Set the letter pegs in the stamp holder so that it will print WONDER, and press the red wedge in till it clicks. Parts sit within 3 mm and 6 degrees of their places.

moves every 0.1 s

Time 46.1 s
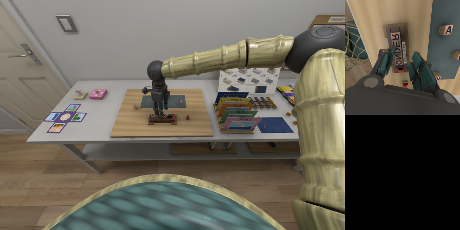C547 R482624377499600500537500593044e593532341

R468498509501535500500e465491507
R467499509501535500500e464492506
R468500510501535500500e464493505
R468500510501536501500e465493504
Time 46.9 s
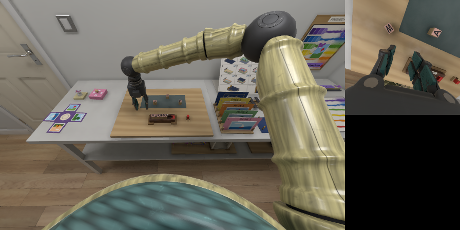C547 R452623386500600500600500504044e560526345

R468500510501536501500e463495499
R469501509501535500500e463497498
R472503508501531500500e466499498
R476505507501526501500e472501498
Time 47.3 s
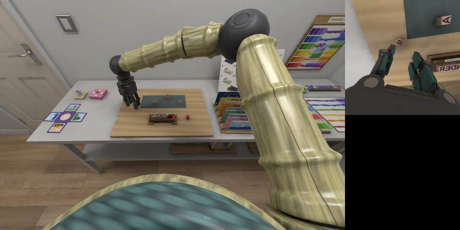C547 R440624390501600500591499459044e544525345

R484507505501518501500
R491508503501510500500
R496506501500504500500
R499503500
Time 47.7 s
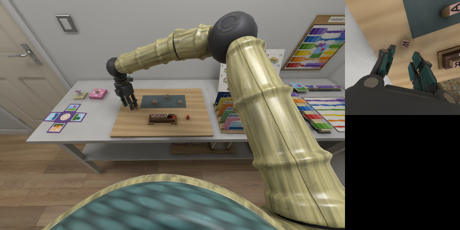C547 R435627391501600500582499443044e537526344

R501501500
hold
hold
R503503504
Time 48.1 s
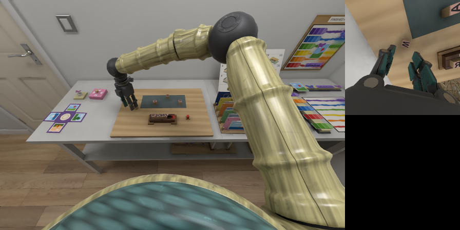C547 R435627392501600500582500443044e537526344

R505506507
R505511506500501500500
R502514503
R500512501e501508503
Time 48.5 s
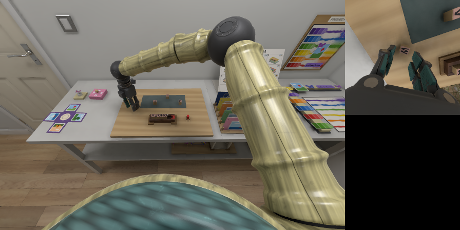C547 R437632394501600500582500443044e537529345

R500508500
hold
hold
R500500500500500500460
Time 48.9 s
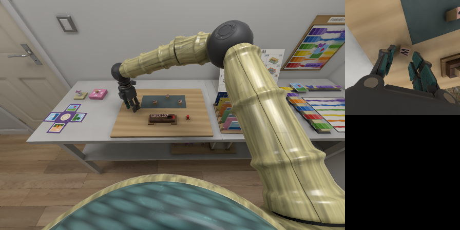C547 R437634394501600500582500443044e537531346

R500500500500500500460
R500500500500500500462
hold
hold
hold
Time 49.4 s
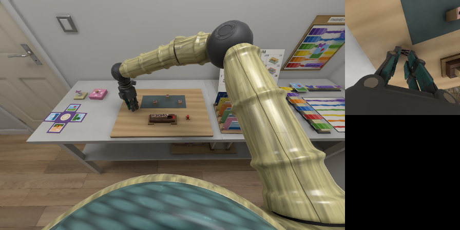C547 R437634394501600500582500443021e537531346

R500489500
R501477499
R505468498500497500500e511484495
R510467497500492500500e518486496
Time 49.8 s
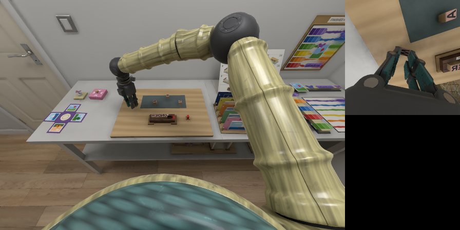C547 R438626394501600501583500444021e540526345

R521479494500481500500e529490498
R531493490499469500500e537497501
R534499489499464500500e541503502
R535500489499464500500e541505502
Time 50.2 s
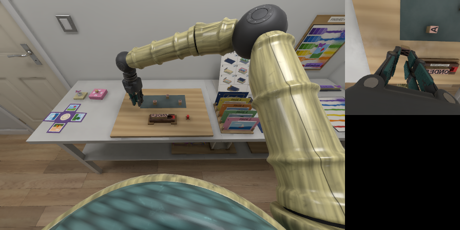C547 R448620390500600501597500475021e555523344

R534500489499464499500e540505500
R535501489499463499500e539506499
R535501489499463499500e540507498
R535499489499464499500e539508497
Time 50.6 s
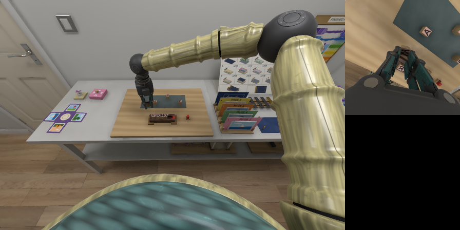C547 R465620385499600501593500537021e573526344

R534500488499464499500e538508495
R534501488499463500500e538508494
R534500489499463500500e538509493
R534499489499464499500e537510492
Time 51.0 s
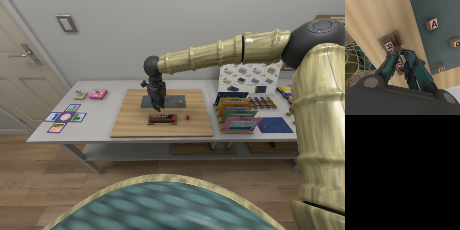C547 R480620380499600501559500581021e590530341

R534500489499464499500e536509490
R534501489499464499500e535508489
R530503490499469500500e530508490
R523505492499477500500e524508492
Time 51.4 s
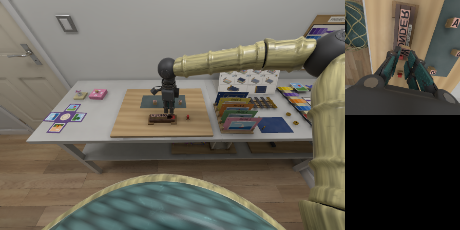C547 R495621375499600500510500599021e606533336

R512510496500487499500e513509497
R503514499
R500511500
R500505500
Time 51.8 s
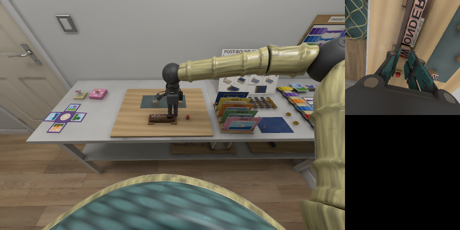C547 R498625374500600500499500600021e609536336

hold
hold
hold
R499501500
R498502500
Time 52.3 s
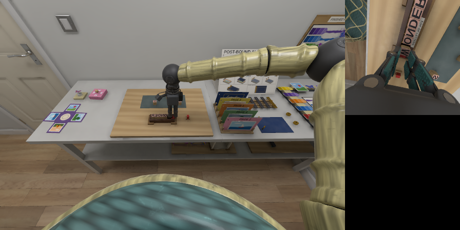C547 R498626374500600500499500600021e608537336

R498504500
R498505500
R499505500
R499505500
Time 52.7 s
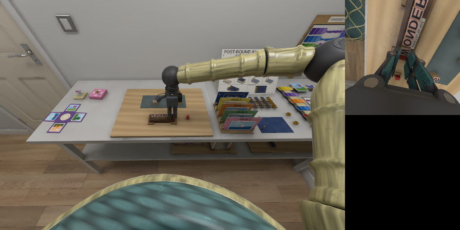C547 R498628374500600500499500600021e608537337

R499505500
R498505500
R498504500500500500523
hold
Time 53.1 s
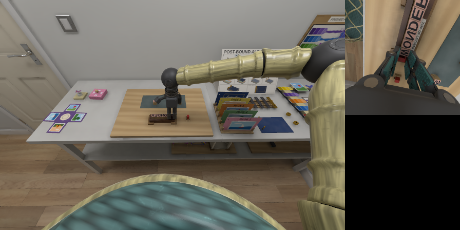C547 R497630375500600500499500600031e607538337

hold
hold
hold
hold
R503490500500500500494e506499497
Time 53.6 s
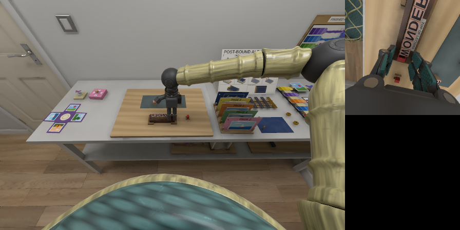C547 R497630374500600500499500600044e607538337

R509482500
R523482501
R536488503e531496482
R545494504e538502479
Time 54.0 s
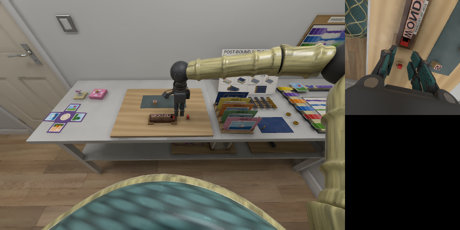C547 R509623376500600501499499600038e616536332

R547500504e537503478
R542503503e532504480
R534506502
R522509502499499500500
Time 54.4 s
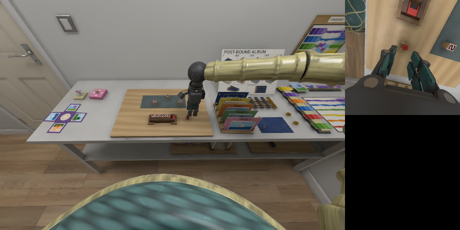C547 R526625377499600500499500600038e630538323

R511511501
R504508500
R501504500
hold
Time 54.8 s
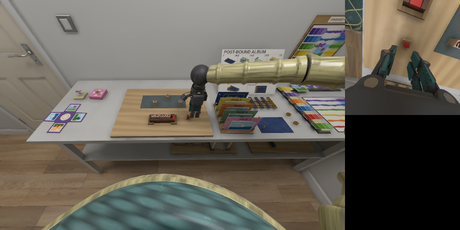C547 R529628377499600500498500600038e632539322

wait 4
R499499500
hold
hold
hold
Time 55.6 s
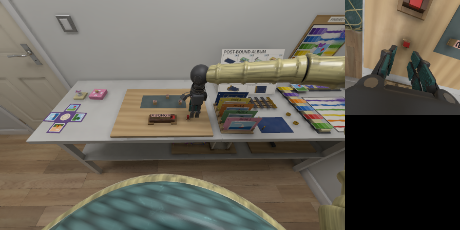C547 R528628377499600500498500600038e631539322

R495502500
R491505501
R492510501e495507506
R496513501e498510505
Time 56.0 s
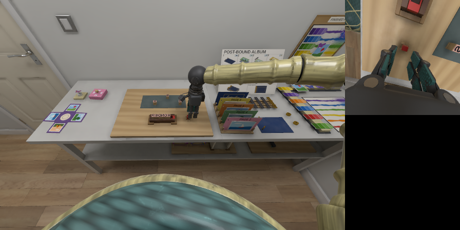C547 R526630377499600500498500600038e630540324

R499511500
R500507500
hold
R500501500
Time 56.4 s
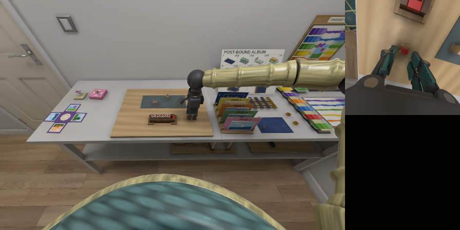C547 R525634377499600500498500600038e629543325

R500501500500499500462
hold
hold
hold
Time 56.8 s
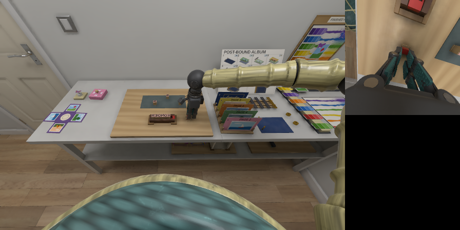C547 R525634377499600500497500600015e629543325

hold
hold
R500489500
R499477500e501490496
R493468499499501500500e496486498
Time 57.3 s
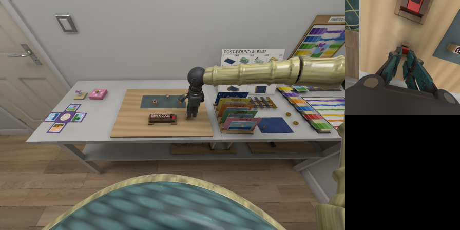C547 R525629377499600500497500600015e629540324

R483468498497501500500e487485504
R467479498493500499500e473491516
R454494497490500499500e460502527
R454504497490501499500e460508527
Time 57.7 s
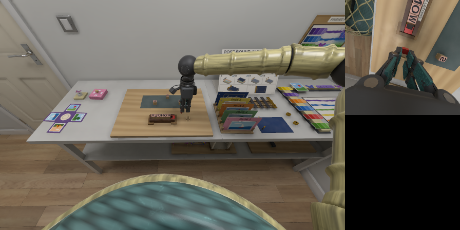C547 R512620376500600490498510600015e618537331

R463507497492501500500
R480511497
R494514498499500501500
R501511500
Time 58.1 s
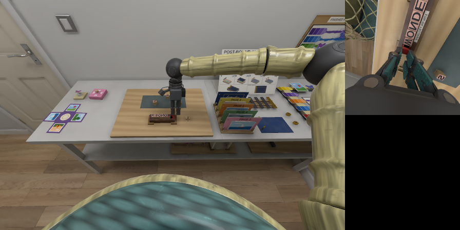C547 R502625375500598483499517598015e609540337

R501505501
R500501500
hold
hold
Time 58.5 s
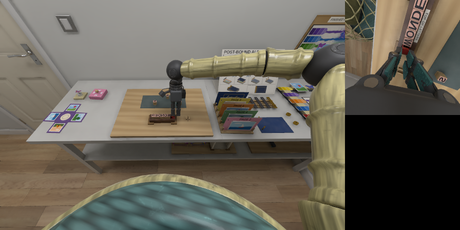C547 R502626375499599483499517599015e609541337

hold
hold
R499500500
R498502500
R498504501
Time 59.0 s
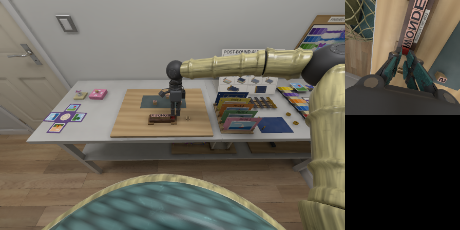C547 R502627376499599483499517599015e609541337

R498504501
R498504500
R499503501e499506502
R499502502
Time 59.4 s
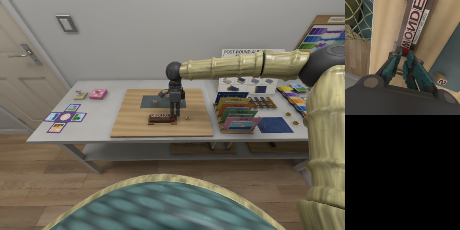C547 R501628376500598483499517598015e608542338

R500502501503500500500
R500502499507500500500
R500503498510500500500
R500504497509500500500
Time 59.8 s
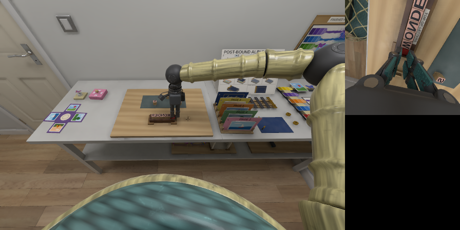C547 R501629375500600493499507600015e609540337

R500503497507500500500
R500503498506500500500
hold
R500501499
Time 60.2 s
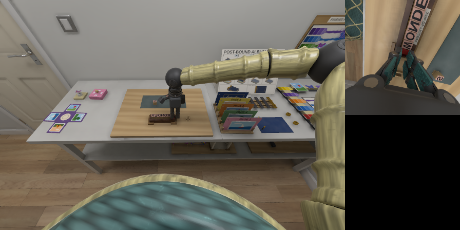C547 R501630375500600500499500600015e610538336

hold
hold
R500503500500500500500
R500506500
R500508500
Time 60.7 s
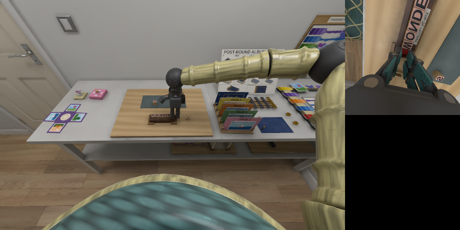C547 R501630375499600500499500600014e610538336

R500509500e498508503
R500511500
R500512500
hold
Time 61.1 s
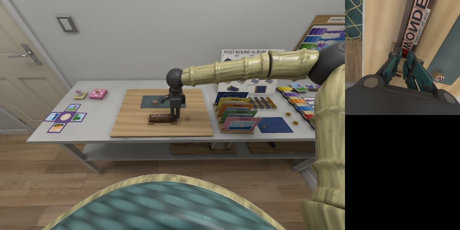C547 R501631375498600500499500600015e611539336

hold
R500506500
R500502499499500498515
R500501499
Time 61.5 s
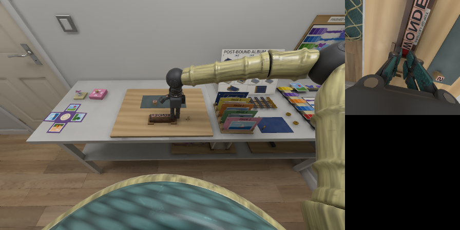C547 R501630375499600500499500600015e611538335

R500501499500500499500
hold
R499498500500500500526
R499493500
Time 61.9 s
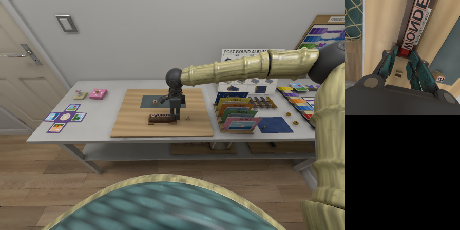C547 R501631375499600500499500600041e610538335

R500485500
R499476500e501490496
R495469500e499487496
R489466500e493484498
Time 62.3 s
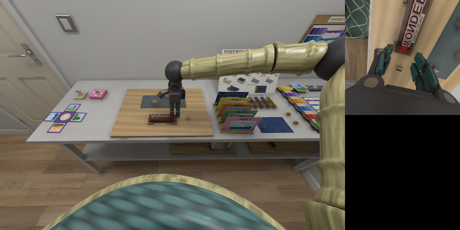C547 R500621374499600500499500600056e610533334

R483465500e487482500
R480469500e484485502
R480477500e484488503
R484484500e486492503
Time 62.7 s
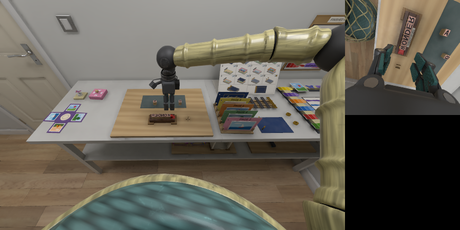C547 R493608374499600500499500600056e604527334

R489490500e491495502
R493495499e495498501
R497497500
hold
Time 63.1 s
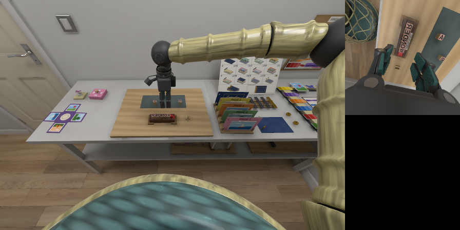C547 R489604374499600500499500600056e602525335

hold
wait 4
R500501500
hold
hold
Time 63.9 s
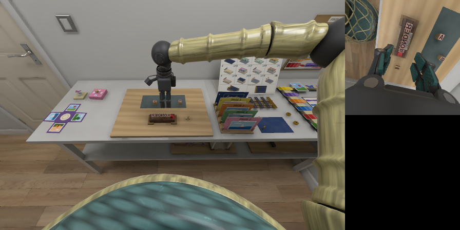C547 R489605374499600500499500600056e602525335

hold
hold
hold
hold
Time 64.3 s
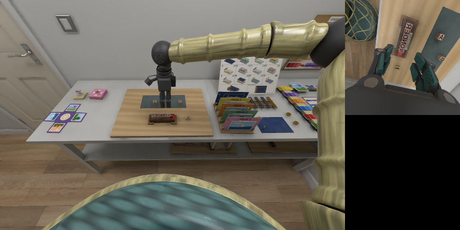C547 R489605374499600500499500600056e602525335

hold
hold
hold
hold
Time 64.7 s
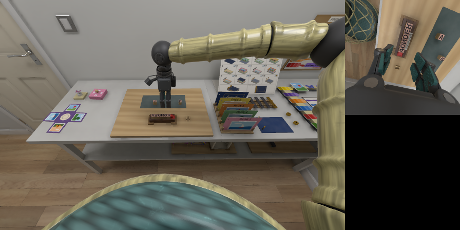C547 R489605374499600500499500600056e602525335

done
